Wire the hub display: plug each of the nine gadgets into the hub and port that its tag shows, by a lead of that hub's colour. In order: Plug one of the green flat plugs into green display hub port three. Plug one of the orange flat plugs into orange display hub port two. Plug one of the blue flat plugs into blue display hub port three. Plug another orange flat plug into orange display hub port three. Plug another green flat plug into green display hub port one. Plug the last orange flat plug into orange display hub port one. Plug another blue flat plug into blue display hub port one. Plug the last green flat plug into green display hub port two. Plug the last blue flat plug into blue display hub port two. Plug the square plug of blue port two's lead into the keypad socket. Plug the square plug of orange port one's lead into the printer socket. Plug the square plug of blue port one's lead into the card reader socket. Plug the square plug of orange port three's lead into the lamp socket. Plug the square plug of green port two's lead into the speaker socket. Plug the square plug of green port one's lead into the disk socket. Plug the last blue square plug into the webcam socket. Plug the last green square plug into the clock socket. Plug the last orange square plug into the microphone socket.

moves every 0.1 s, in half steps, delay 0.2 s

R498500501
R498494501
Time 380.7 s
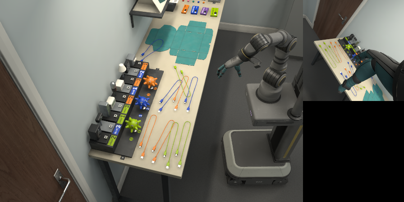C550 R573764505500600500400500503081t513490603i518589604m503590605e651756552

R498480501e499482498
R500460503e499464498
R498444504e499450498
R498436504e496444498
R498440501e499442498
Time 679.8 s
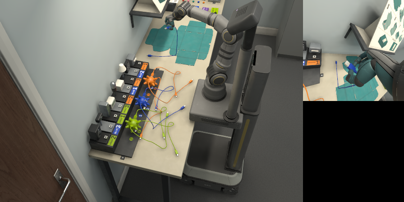C550 R505784632485599493454500589006t515526591i515550592m506538553e584745560

B495501500
B486502500
B474505500
B462507501
B452508501
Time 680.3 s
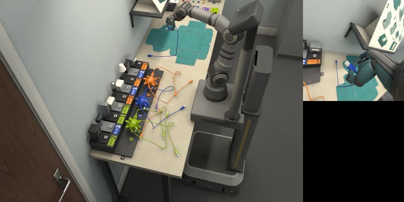C550 R508784631486599493454500589006t515526591i515550592m506538553e586745559

B444509501
B439511501
B435512501
B434511501
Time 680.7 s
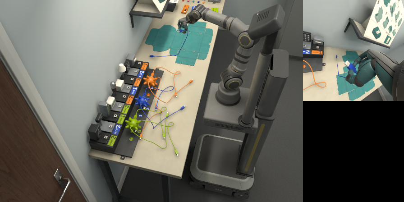C550 R527784621485599493454500589006t515526591i515550592m506538553e603745551

B435511501
B438511501
B443510501
B451508501
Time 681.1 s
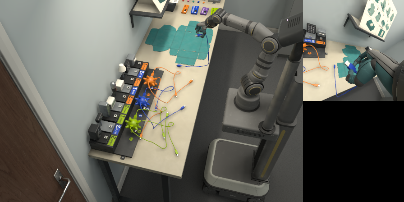C550 R552784608485599493453500589006t515526591i515550592m506538553e628745538

B461507501
B472505501
B483503500
hold
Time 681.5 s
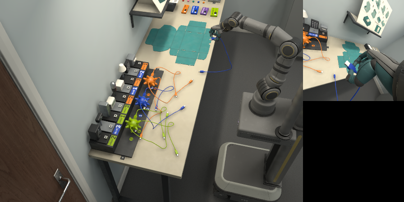C550 R570783599485599493453500588006t515526591i515550592m506538553e647745529

hold
hold
hold
hold
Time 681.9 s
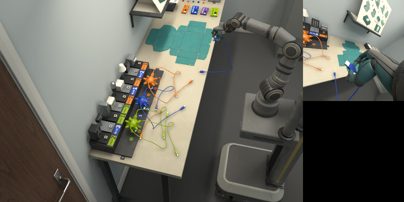C550 R572784598485599493453500588006t515526591i515550592m506538553e651745527

hold
hold
Re505502506
Re519508523
Re533516543
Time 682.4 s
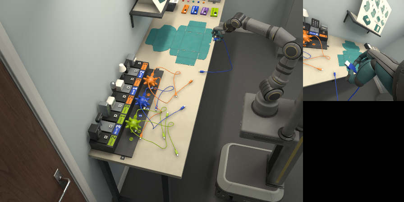C550 R572784598485599493453500588006t515526591i515550592m506538553e651745527

Re545526561
Re547534575
Re546542583
Re541550591
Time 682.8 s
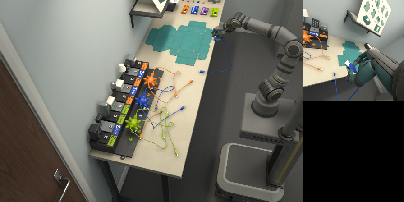C550 R572783597485599493453500588006t515526590i515550592m506538553e655747532

Re536560597
Re527568602
Re516578604
Re504584604
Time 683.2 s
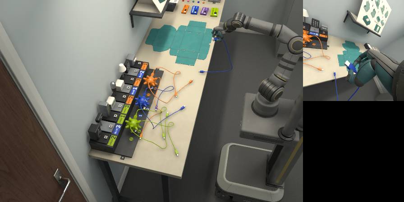C550 R572783597485599493453500588006t515526590i515550592m506538553e662754545

Re492586597
Re489566570
hold
hold
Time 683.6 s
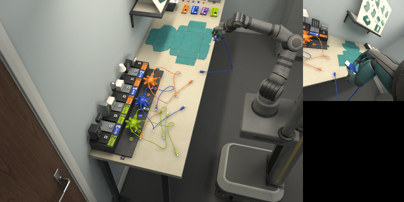C550 R572784598485599492453500588006t515526590i515550592m506538553e664766561

hold
hold
hold
R497486500
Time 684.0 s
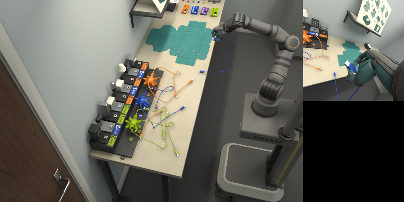C550 R572784598485599493453500588006t515526590i515550592m506538553e663771566

R496472501
R493448500500502500500
R490432500
R489420498
R489416495500502500500
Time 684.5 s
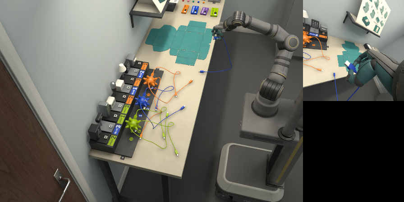C550 R572780598485599493453500589006t515526590i515550592m506538553e662770566

R490414490
R489414485500502500500e454466484
R490414480e453466482
R491416474500502500500e452464475
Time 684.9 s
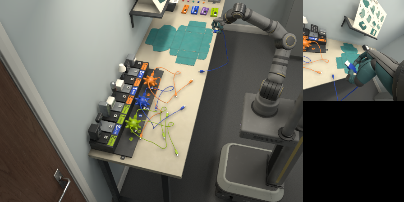C550 R570767597485599492454500589006t515526590i515550592m506538553e656764563

R492418469e458456459
R491422464500504500500e460454452
R492424459e461456447
R494426455500504500500e462458444
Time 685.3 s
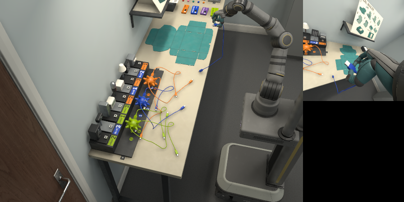C550 R569754594485599492455500590006t515526590i515550592m506538553e648759560

R495428449e460462445
R496432446t500504498i501497499e458470449
R496444454502502499500e463478460
R497458465e469486471
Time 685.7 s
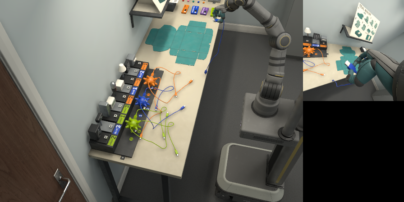C550 R568742587485599493457500590006t515526590i515550592m506538553e642752551

R498476480500502500500
hold
hold
hold
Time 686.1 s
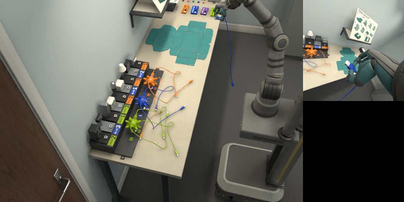C550 R568735581485599493458500591006t515526590i516551592m506538553e637749546

hold
hold
hold
hold
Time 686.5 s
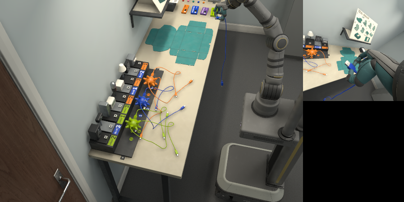C550 R568734580485599493458500591006t515526590i516551592m506538553e637749546

hold
hold
hold
hold
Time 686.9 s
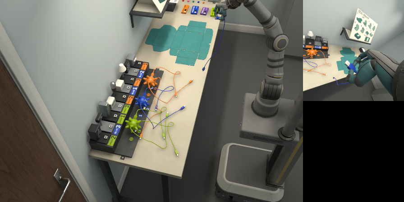C550 R568734580485599493458500591006t515526590i516551592m506538553e637749546

hold
hold
hold
hold
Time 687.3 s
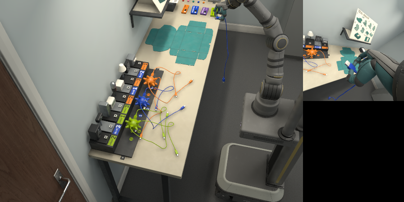C550 R568734580485599493458500591006t515526590i516551592m506538553e637749546

hold
hold
hold
hold
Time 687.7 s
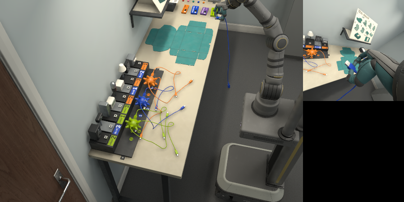C550 R568734580485599493458500591006t515526590i516551592m506538553e637749546

hold
hold
hold
hold
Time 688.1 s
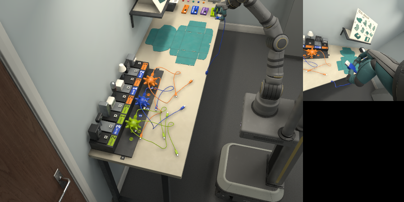C550 R568734580485599493458500591006t515526590i516551592m506538553e637749546

hold
hold
hold
hold
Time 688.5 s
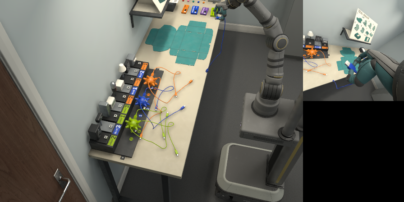C550 R568734580485599493458500591006t515526590i516551592m506538553e637749546

hold
hold
hold
hold
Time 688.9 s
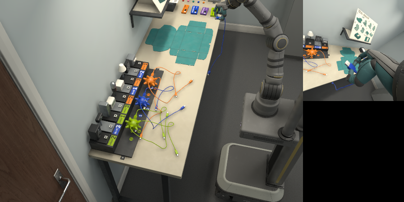C550 R568734580485599493458500591006t515526590i516551592m506538553e637749546

hold
hold
hold
hold
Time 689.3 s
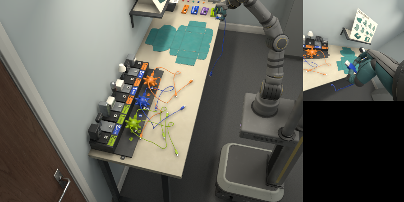C550 R568734580485599493458500591006t515526590i516551592m506538553e637749546

hold
hold
hold
B502501500
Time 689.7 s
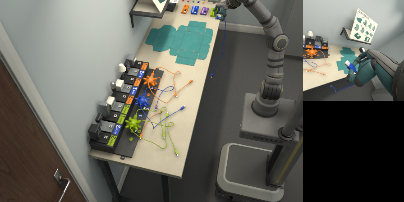C550 R568734580485599493458500591006t515526590i516551592m506538553e637749546

B509506500
B521514500
B534522499
B544528499
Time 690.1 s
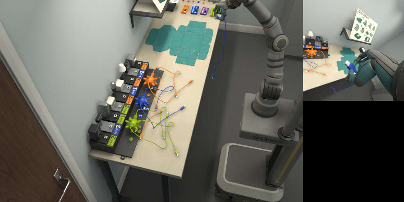C550 R567734580485599493458500591006t515526590i516551592m506538553e635749545

B549531499
B548531500
B543528500
B534522500
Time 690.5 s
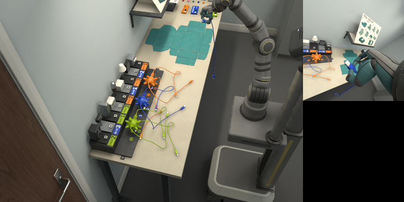C550 R547735574485599493458500591006t515526590i516551592m506538553e616749540

R504498502 B522515499
hold
Rt501503499i500496498
hold
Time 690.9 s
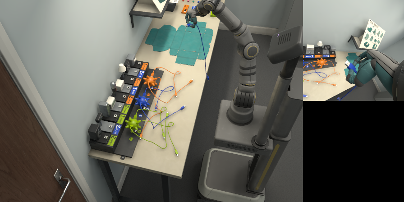C550 R529735569485599493458500591006t515526590i516551592m506538553e599749535

hold
hold
hold
hold
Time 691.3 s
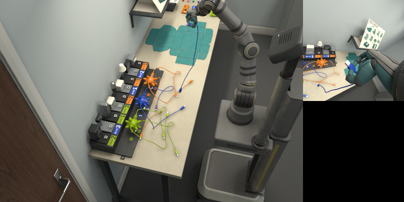C550 R530734569485599493458500591006t516526590i515550592m506538553e599749534

hold
hold
hold
hold
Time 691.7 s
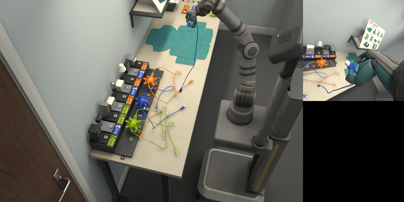C550 R530734569485599493458500591006t516526590i515550592m506538553e599749534

hold
hold
hold
hold
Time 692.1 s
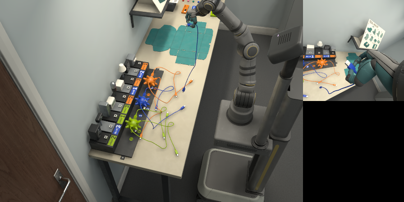C550 R530734569485599493458500591006t516526590i515550592m506538553e599749534

hold
hold
hold
hold
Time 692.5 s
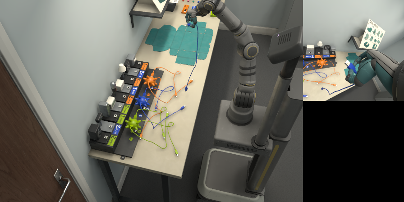C550 R530734569485599493458500591006t516526590i515550592m506538553e599749534

hold
hold
hold
hold
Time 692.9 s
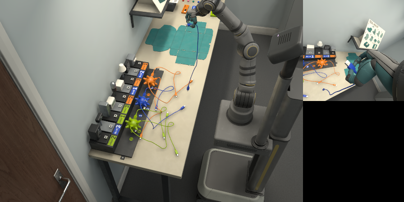C550 R530734569485599493458500591006t516526590i515550592m506538553e599749534

hold
hold
hold
hold
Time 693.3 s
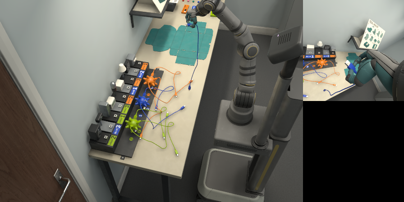C550 R530734569485599493458500591006t516526590i515550592m506538553e599749534

hold
hold
hold
hold
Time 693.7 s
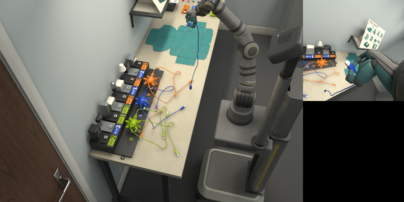C550 R530734569485599493458500591006t516526590i515550592m506538553e599749534

hold
hold
hold
hold
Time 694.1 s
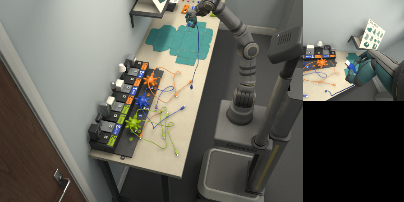C550 R530734569485599493458500591006t516526590i515550592m506538553e599749534

hold
hold
hold
hold
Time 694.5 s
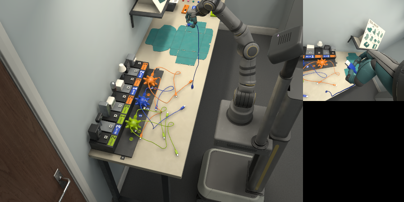C550 R530734569485599493458500591006t516526590i515550592m506538553e599749534

hold
hold
hold
hold
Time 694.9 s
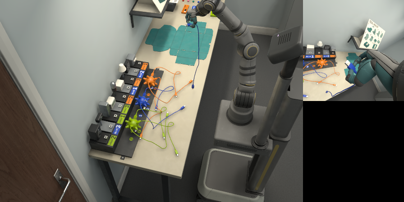C550 R530734569485599493458500591006t516526590i515550592m506538553e599749534

hold
hold
hold
hold
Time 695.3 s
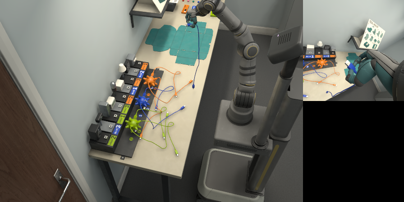C550 R530734569485599493458500591006t516526590i515550592m506538553e599749534

hold
hold
hold
hold
